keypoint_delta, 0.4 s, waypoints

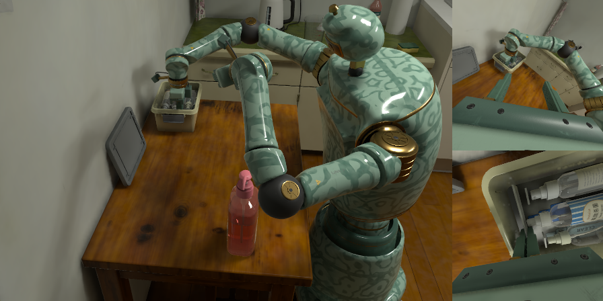R -158 787 1257, 0 100 0, 6 0 100, 2. L 13 491 1006, -24 43 87, 91 -21 36, 65. Base. Camera 1618, 1 60 80, 100 -1 0

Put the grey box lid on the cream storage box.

R500495502500500488501500510 L499500500 B500500500
